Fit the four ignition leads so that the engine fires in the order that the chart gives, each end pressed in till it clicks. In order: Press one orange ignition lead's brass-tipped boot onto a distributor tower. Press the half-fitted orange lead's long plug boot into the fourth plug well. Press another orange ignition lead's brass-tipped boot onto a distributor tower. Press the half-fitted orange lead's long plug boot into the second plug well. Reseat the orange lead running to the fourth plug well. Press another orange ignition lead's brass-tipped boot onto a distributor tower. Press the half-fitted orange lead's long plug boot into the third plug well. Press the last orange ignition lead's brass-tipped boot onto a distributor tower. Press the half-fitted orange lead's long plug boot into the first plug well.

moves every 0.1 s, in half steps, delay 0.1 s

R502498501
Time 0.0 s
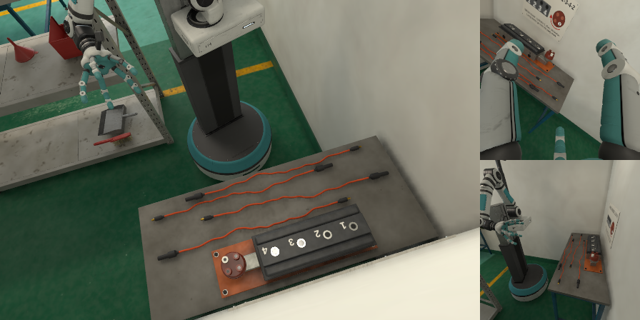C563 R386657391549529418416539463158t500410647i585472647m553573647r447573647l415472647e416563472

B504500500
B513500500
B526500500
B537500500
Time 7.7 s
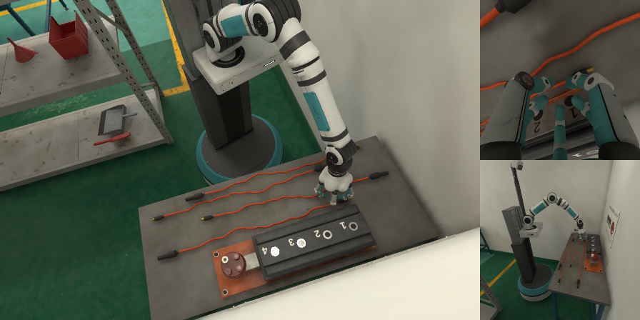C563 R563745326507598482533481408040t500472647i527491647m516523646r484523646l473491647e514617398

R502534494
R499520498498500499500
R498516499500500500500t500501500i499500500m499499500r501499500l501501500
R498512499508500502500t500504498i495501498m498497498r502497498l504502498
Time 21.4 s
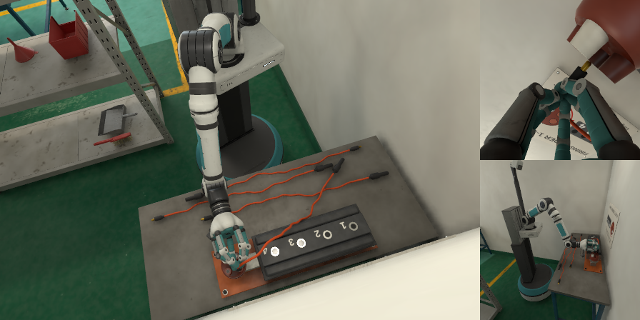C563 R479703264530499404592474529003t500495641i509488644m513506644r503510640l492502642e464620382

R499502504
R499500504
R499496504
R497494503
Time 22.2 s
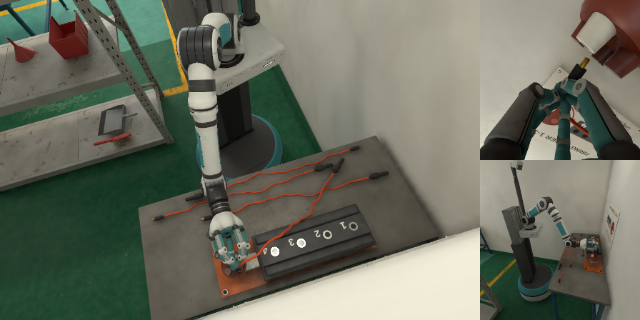C563 R479701264529500404592474528004t500495641i509488644m513506644r503510641l492502642e464618383

Rt500505497i486514490m485491490r499487494l511499493
Rm484490490l512499493
Ri485514489
Rt500509494i481515485m481486486r502484490l517501489
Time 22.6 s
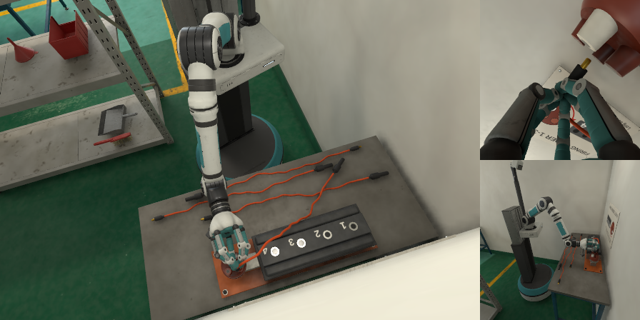C563 R479701264530500404592474528004t500494642i509488645m513506644r503510641l491501642e464618383

Rt500511492i477517482m479483482r504481487l520502485
Rt500515489i473518476m476479477r507477482l525503480
R505498505t500518486i470519472m474477473r509474478l528504476
R508500508t500513490i475518479m478482480r506479485l522502483
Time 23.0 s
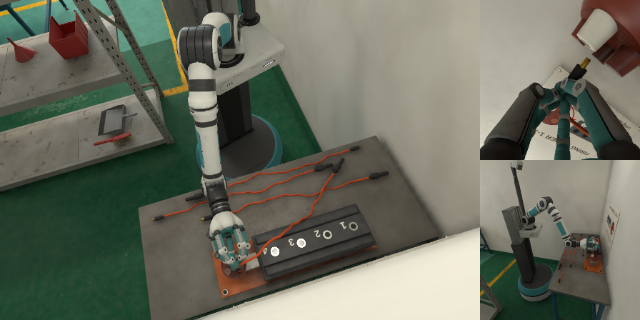C563 R479701264530500404592474528003t500494642i509487645m513505644r503509641l493502642e464618383

R511500507t500508495i482515487m482488488r501485492l514500491
R509502507t500506496i485515489m484490490r500487494l512499493
hold
hold
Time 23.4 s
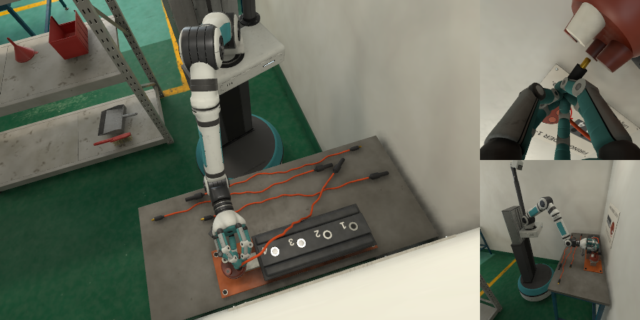C563 R481702265529500404592474528004t500494642i509487645m513506645r503509642l492501642e465618383

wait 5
R501500502
R502502501
R500504500
R498506501
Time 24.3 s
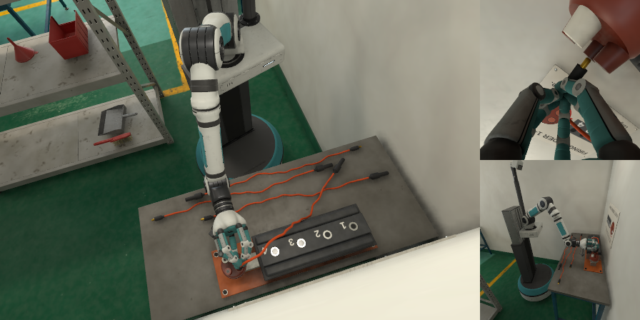C563 R481702265530500404592474528004t500494642i509487645m513506645r503509642l492501642e465618383

R495506503t500508495i482515487m482488487r501485491l515500490
R493508502t500511493i479517483m480484484r503482488l518501487
Rt500514490i475518479m478482479r505479484l522502483
Rt500516488i472519475m476479476r508476481l525503480
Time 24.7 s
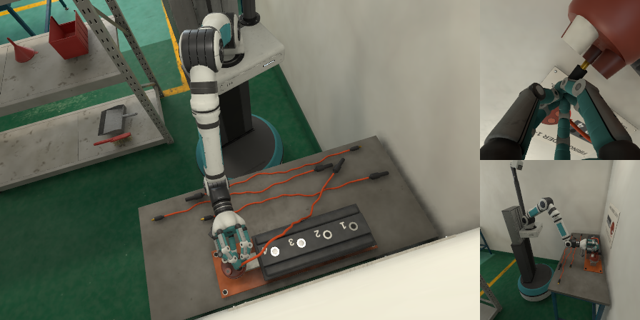C563 R480703265530500404592474529004t500494643i509487645m513506645r503509642l492501642e465619382

Rt500519486i469520471m474476472r509474477l528504476
Rt500521483i466521467m472474468r511471473l531504472
hold
hold
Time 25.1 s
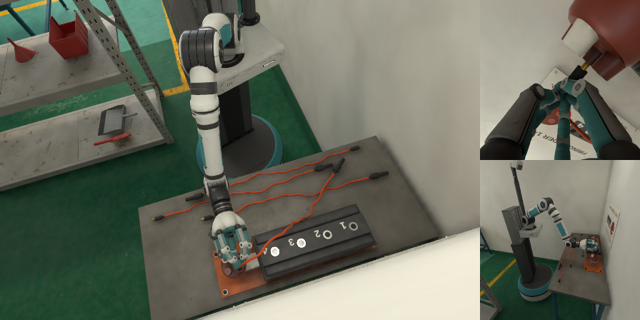C563 R480704265530500404592474529003t500495643i509487645m513505645r503509641l493502642e464620382

hold
R493506502
R489508501
R493514502
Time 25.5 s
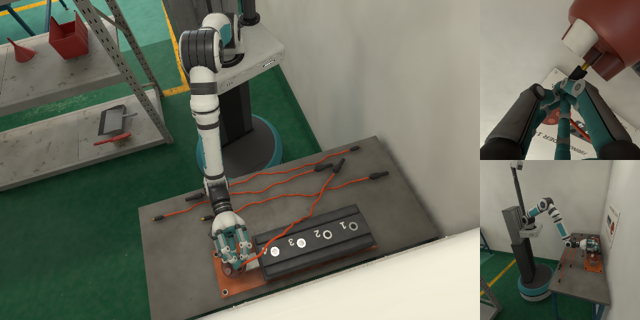C563 R480704265530499404592474529003t500495642i509487645m513505645r504509641l493502642e464620382

R497520503
R499520504
R499524504
R499530504
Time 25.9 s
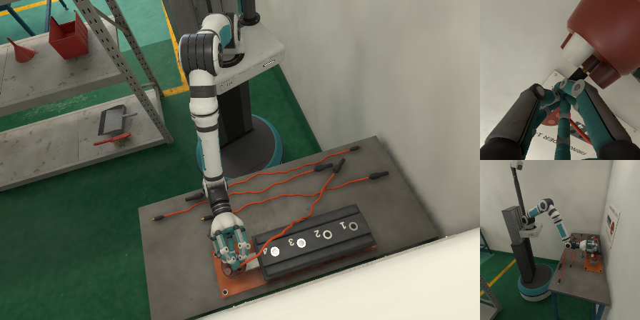C563 R479706265530499405592474529003t500495642i508488645m513505645r504509641l493502642e464622380

R499532504
R499530504t500521483i467521466m472474467r511471472
R499528504
R499520504
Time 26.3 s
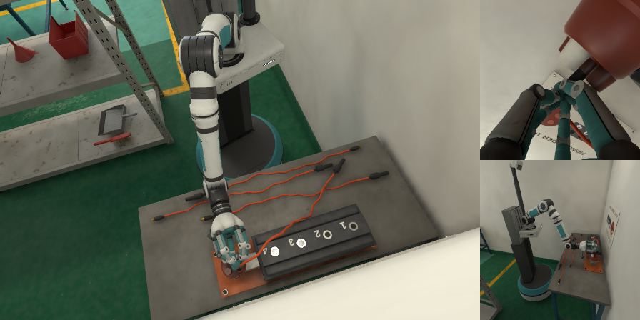C563 R479706265530499405592475529003t500495642i508488645m512505645r504509641l493502642e464623380

R499512504l531504472
R499504504
R499498504
R499498504
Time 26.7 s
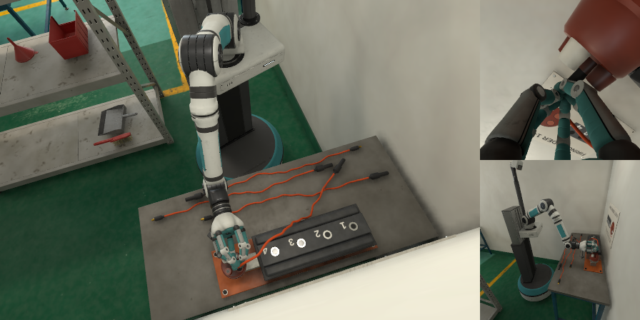C563 R479706265530500404592474529003t500495642i508488645m512505645r504509641l493502642e464622381

hold
hold
R499498502
hold
hold
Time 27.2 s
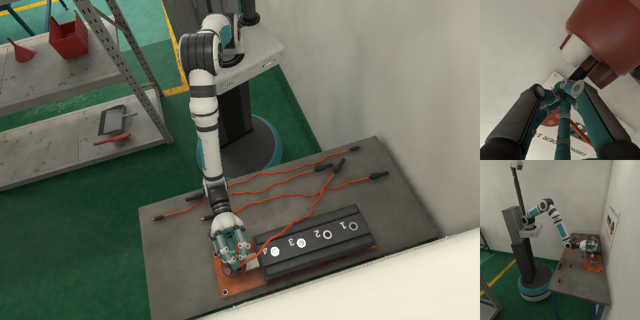C563 R479706265530500404592474529003t500496642i508487645m513505645r504509641l493502642e464621381

hold
R499498502
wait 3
Rt500520483i466517466m475473468r513473473l530504473
Rt500512490i474514477m481480479r508481483l521502483
Rt500497500i492507493m493496495r498497498l503497498
Rt500487504i506503501m501507502r490508505l490493505
Rt500485505i508503502m501509502r488510506l488492505
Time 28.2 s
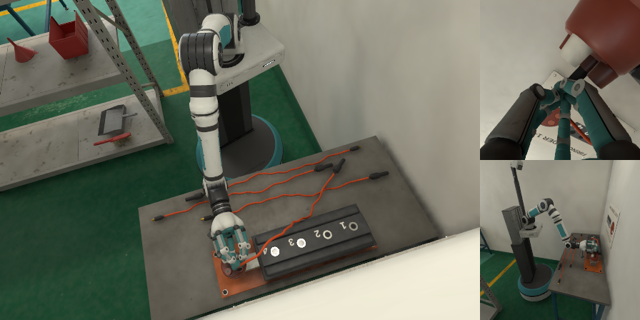C563 R479706265530500404592474529004t500494642i510486645m514505645r503509641l492502642e464621381

Rt500484505i508505501m501509501r487511506l487492505
Rt500491503i507506501m499506501r486509505l494495502
Rt500497501i508506501m497504501r482506506l499498501
Rt500501500i510506502m497502500r480505506l501500500
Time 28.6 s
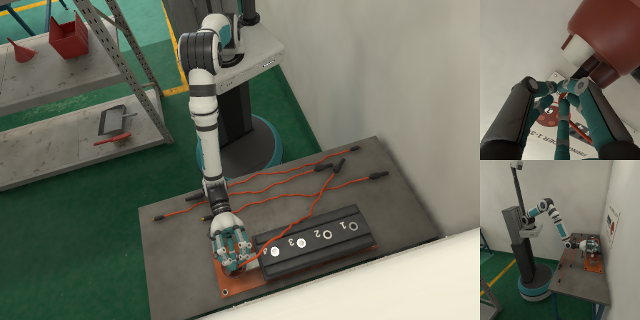C563 R478706265529501404592474528021t500479647i512489645m513514646r498515643l480494647e464620381

Ri511507502r479505507
Rt500501500i512507503r478506507
Ri514507503r477507507
Ri515508503r476507507
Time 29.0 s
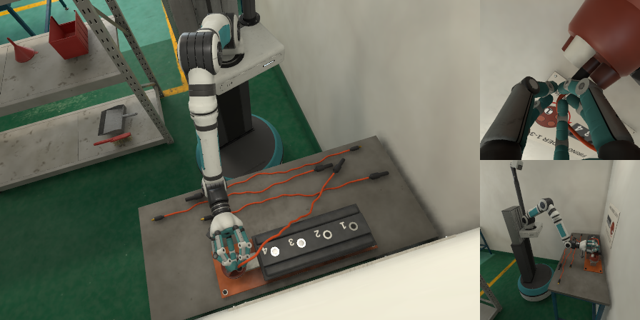C563 R478706265529501404593475528019t500481647i512491645m511516646r496514644l481494647e464620382

Ri516508503r475507507
Ri517508503r474507507
Ri518509503r473507507
Ri519509503r472508507
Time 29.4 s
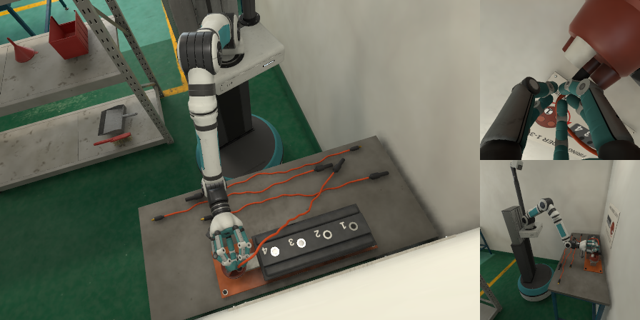C563 R478706265529502404593475528020t500481647i513493645m511516646r494514644l481494647e463620382

Ri520508504r471508507
Ri521508504r470508507
Ri522507504r469508507
Rr468508506
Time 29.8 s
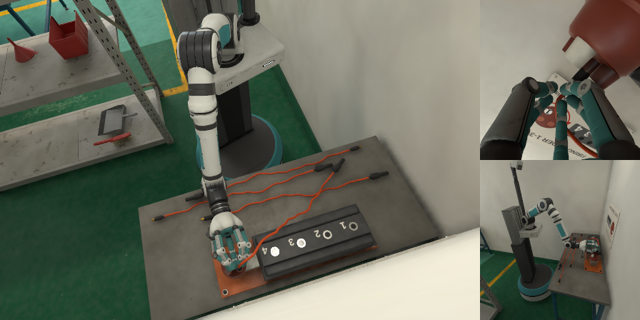C563 R478706265529502404593475528020t500481647i514495645m511516646r493515645l481494647e463620382

Ri523507504
Ri524506505r467508506
Ri525506505r466508506
Ri526506505r465508506
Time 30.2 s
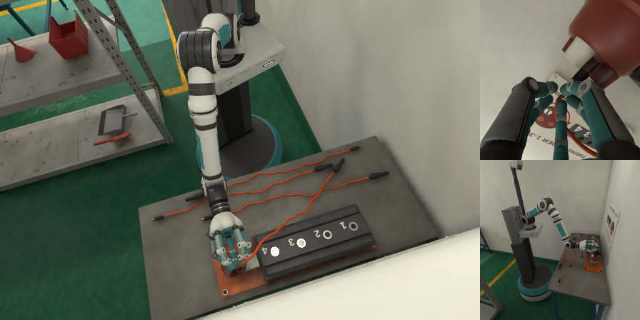C563 R478706265529502404593475528021t500481647i514495645m511516646r493515646l481494647e463620382

R503496513496498501500t500497500i530505505m502502501r463511505l498499500
R495494540500494515500t500494500i535503504m504505501r460515504l495498500
R492484566500488529500t500492500i538501503m505507501r459518502l492497500
R496474582499480541500i526496501m504505500r468518500
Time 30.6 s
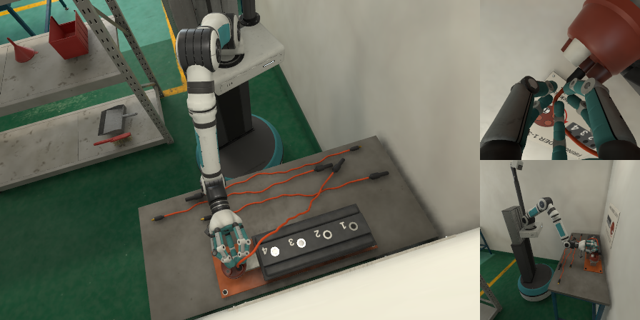C563 R478707269531506405594480529029t500478647i525500647m512517647r481516648l480493647e463617384

R506476583499474549500t500496500i504496500r504505499l496499500
R514478570493468556500i484497499r525495498
R521484558490464559500i479497499r528491498
R524486548485462560500i482496499r518492498
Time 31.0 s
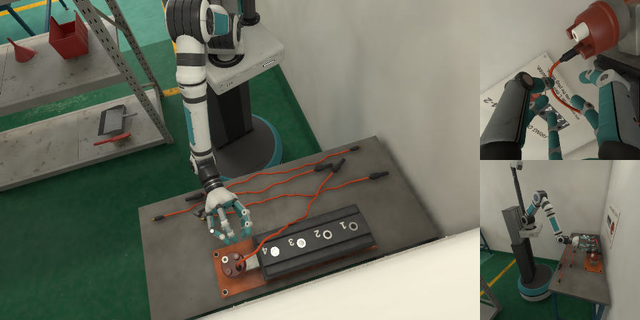C563 R479702287545519413585521549049t500472647i540495648m516522647r470528649l474491647e459602396

R525486544484460560500i490497499r509496499
R526488542482460557500r504498499
R528490541481460555500
R529492539479460552500
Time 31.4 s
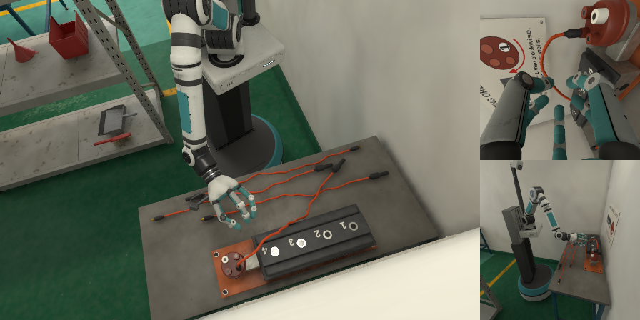C563 R485700296557530423555556563040t500472647i527491647m516522647r482523647l474491647e459597401

R529492537477458552500
R532492536477456552500
R532492534476456549500
R532494534475456547500
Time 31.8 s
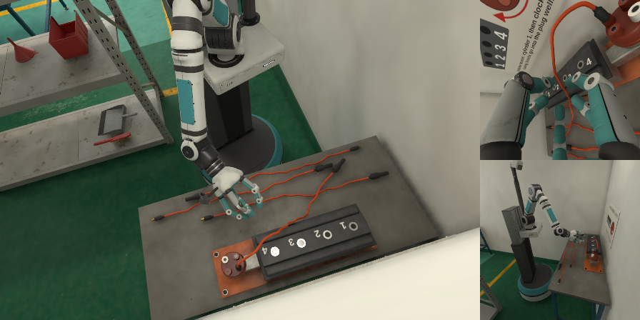C563 R492699304564543437506580560040t500472647i527491647m516522647r483523647l474491647e461593407

R533494532475454547500
R535496532475452545500
R535496532474452543500
R535496530474452543500
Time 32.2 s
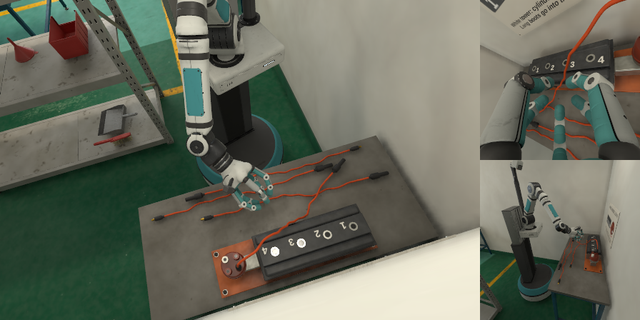C563 R499698311566556450458583537040t500472647i527491647m516522647r483523647l474491647e464589412

R537496531472450542500
R537498531472450540500
R537500531473450538500
R537500531473448536500
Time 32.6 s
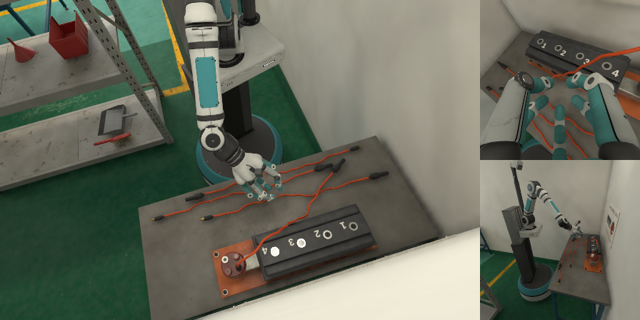C563 R507699318563567461426568497040t500472647i527491647m516522647r483523647l474491647e468586416

R538500529472446536500
R540500530472446536500
R540502530472446534500
R540502530473444532500
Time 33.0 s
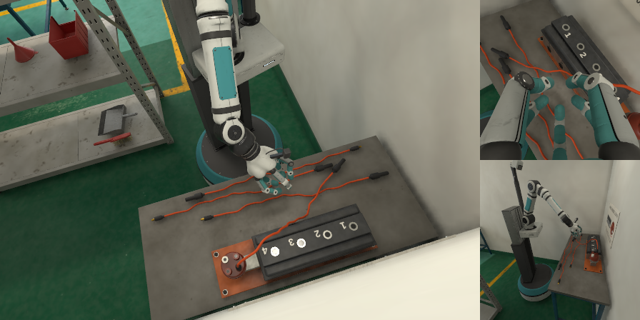C563 R517700326556578471423536447040t500472647i527491647m516522647r483523647l474491647e474584421

R542504530475444532500
R542504530473444530500
R542504530474442528500
R542506530474442528500
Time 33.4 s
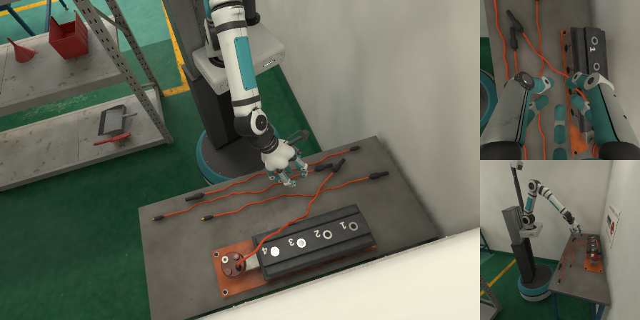C563 R525701332548584476445508417040t500472647i527491647m516522647r483523647l474491647e477583423

R544508529474442528500
R546508529474442528500
R546508529476440527500
R546512529477440525500
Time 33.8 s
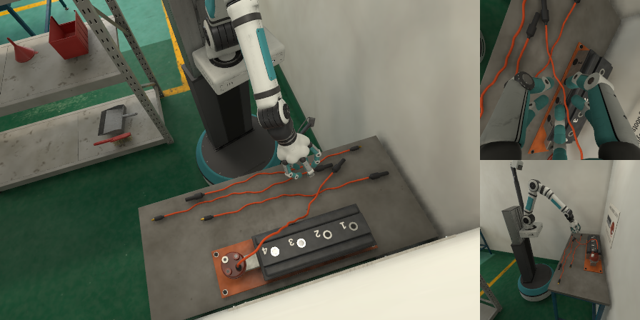C563 R535703338539589478488481403040t500472647i527491647m516522647r483523647l474491647e481583426

R546514527475440522500
R546516527475440522500
R548516528477438525500
R550518528477438523500
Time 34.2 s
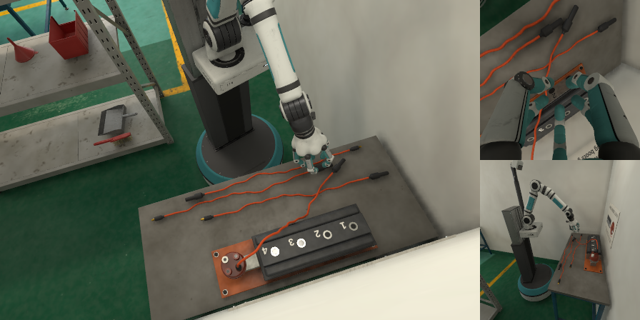C563 R547707345532592477544465417040t500472647i527491647m516522647r483523647l474491647e488584426

R552524529478438521500
R555528526478438521500
R558536524480438521500
R561548521482440520500
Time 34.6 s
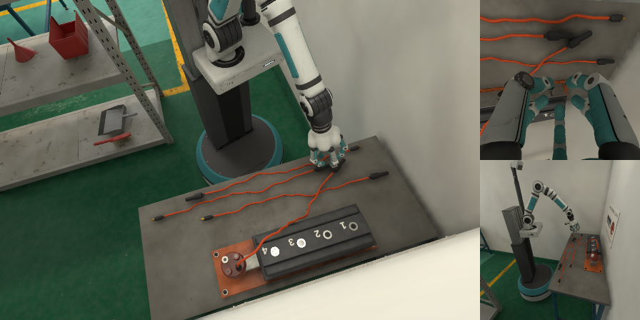C563 R558712350528593476578464450040t500472647i527491647m516522647r483523647l474491647e494586425

R554554515487450517500
R538554504490464514500
R521540498493478509500
R506518500
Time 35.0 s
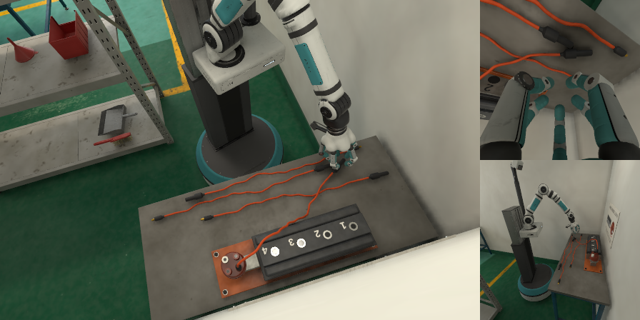C563 R570724353524594475595473487040t500472647i527491647m516522647r483523647l474491647e505593420

hold
hold
hold
hold
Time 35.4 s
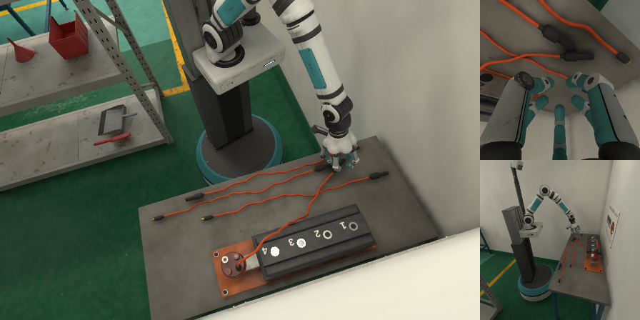C563 R571727353523594475596474491040t500472647i527491647m516522647r483523647l474491647e507594419

hold
R496498499
hold
R496498499
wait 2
R492514498508510502500t500502500i498501500m499498500r501499500l502501500
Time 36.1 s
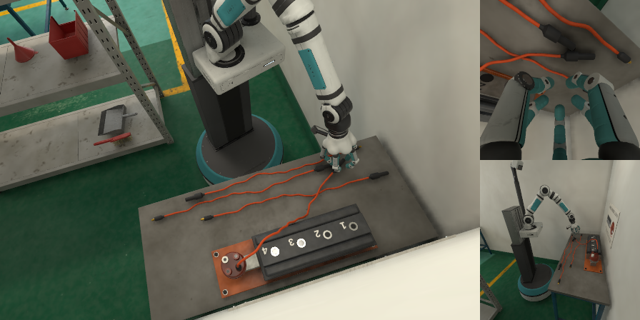C563 R571727352523594475596474491040t500472647i527491647m516522647r483523647l474491647e507595419

R488530497515522504500t500505500i494502500m497496500r503496500l505502500
R487538496519532505500t500505500
R485540496523540508500t500501499i497501499m498498499r501499499l502501499
R485540496524546511500t500506497i491503496m494492496r506493496l509503496
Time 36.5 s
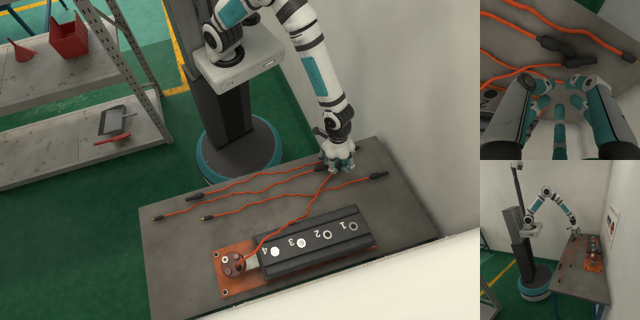C563 R569733352517597482594478474033t500476647i523492647m514520647r485520647l477493647e509599415

R485542496524548511500t500501500i499500500m500499500r501499500l501500500
R487552496522546512500
R487558494519542514500
R490550497510526509500
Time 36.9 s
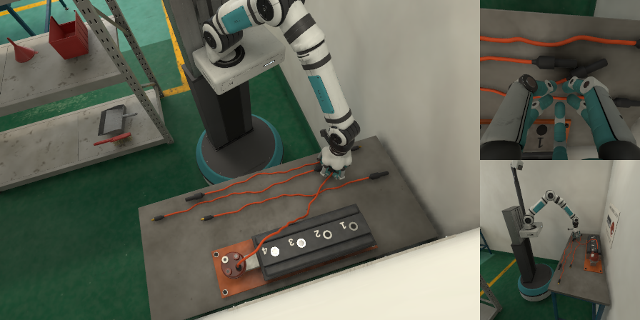C563 R565745351503600498577496437028t500478646i520493646m513517646r487518646l480494646e516612405

R496534501i501500500m500501500
R499522502
R498516501t500502500i498501500m498499500r501499500l502501500
R498508501t500505500i495502500m497496500r503496500l505501500
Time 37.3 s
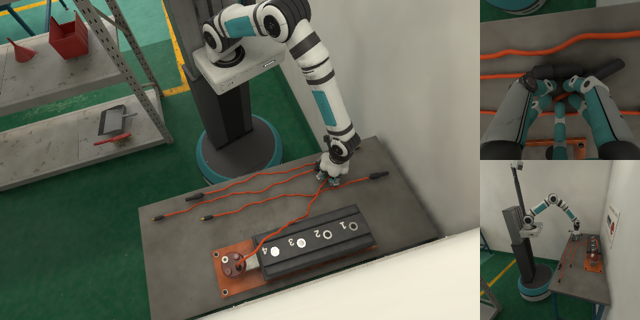C563 R565752351500600500572500431029t500477647i521493647m513518647r487518646l479493647e518615403

R498502501
Rt500499500i498501499m499499499r501499500l502500499
Rt500506497i491503495m494492495r505493496l510504495
Rt500511494i483506490m489485490r510486491l517506490
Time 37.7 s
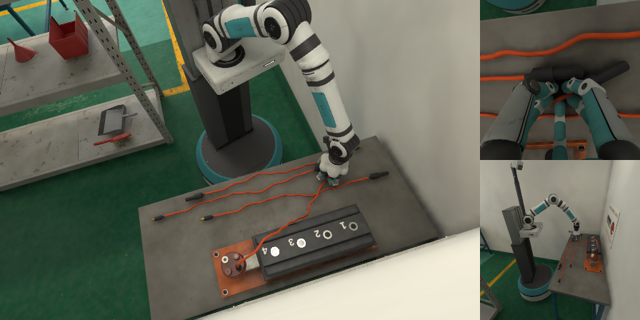C563 R565754351500600500572500431023t500481646i517494647m511516647r488516647l482493647e518616403

Rt500516492i477508486m485480486r514481486l523508486
Rt500513493i478509485m485480485r516481485l522509485
Rt500508495i480508487m486483486r515483486l521509486
Rt500514489i472513476m480475475r520476475l530513475
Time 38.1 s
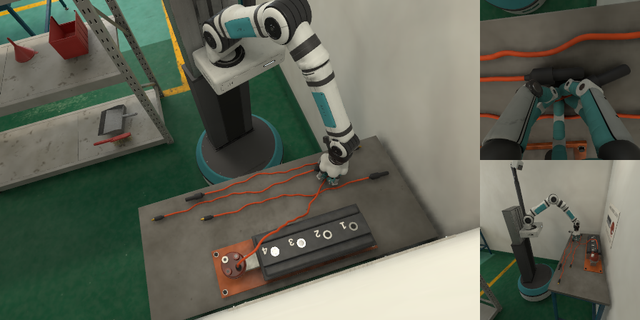C563 R565754351500600500572500431009t500492641i511493644m510511645r489511645l487494645e518616403

Rt500518486i467514470m477471469r523472469l534515469
hold
Rt500515489i470513474m478473473r522474473l529514474
Rt500510493i477511482m482479481r518479481l522512482
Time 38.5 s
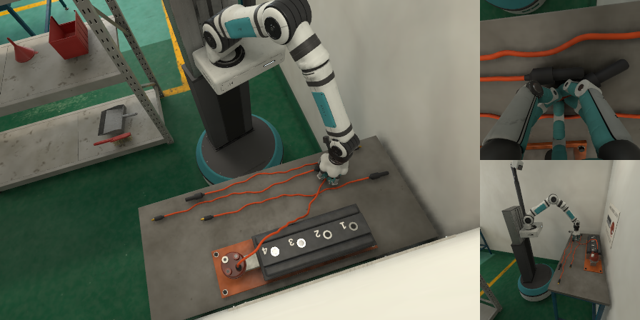C563 R565754351500600500572500431008t500493641i510493643m510510644r490510644l491493644e518616403

Rt500505497i484509489m487485488r513485488l516509488
Rt500503498i486508490m488487490r512488490l513508490
Ri486508490
hold
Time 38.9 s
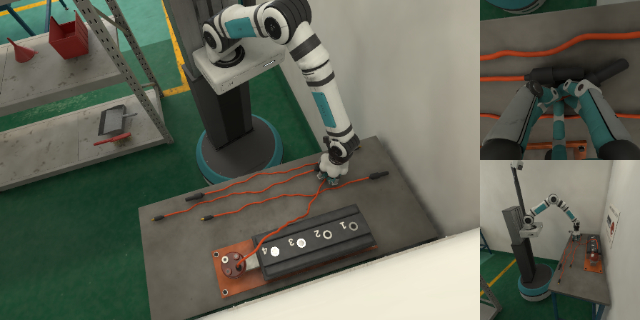C563 R565754351500600500572500431009t500492641i510493644m510511645r489511645l490493644e518616403

Rt500504498
R498486501498498499500
R496460499494496500500
R491432495485492502500
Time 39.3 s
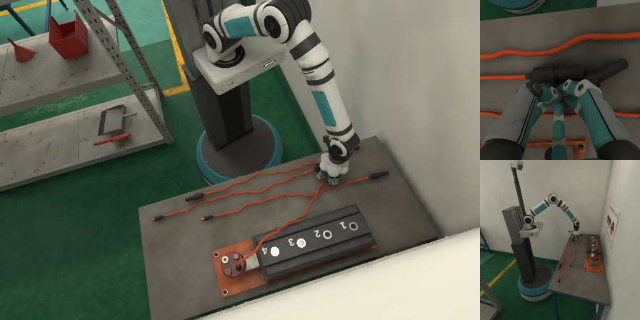C563 R565752351500600499573499432009t500492641i510493644m510511645r489511645l490493644e518615403

R480412488476486506500
R467406478466482509500
R453410468459480512500t500505497i484509488m487485488r514486488l516509488
R445418458459478514500t500508495i480510485m485481485r516482485l520511485
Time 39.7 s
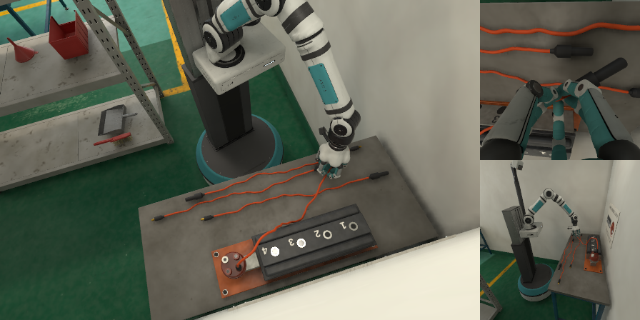C563 R559733346496597477581489442009t500492641i510493644m510511645r489511645l490493644e512602412

R440426453459478512500t500511493i477512481m483479481r518479481l523512481
R438436448461480512500t500513491i474513478m481476477r520477477l526513477
R434442445465482515500t500516488i471513473m479473473r522474472l529514473
R433448440465484515500t500518486i468514469m477471469r524472468l532515469
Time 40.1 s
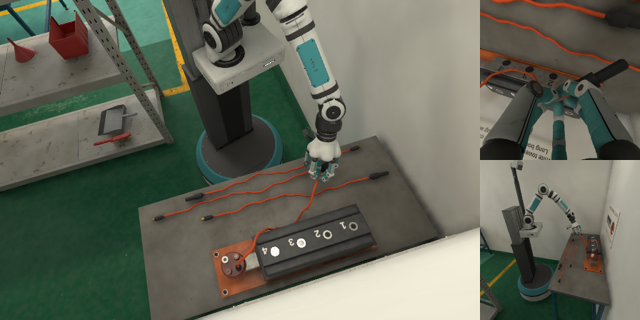C563 R546717335494586449590483460008t500493641i510493644m509511644r489511645l490493644e503592420

R432454438466486518500i468514470r524472469
R429458433465488522500
R428462428462490525500
R429466427460492526500
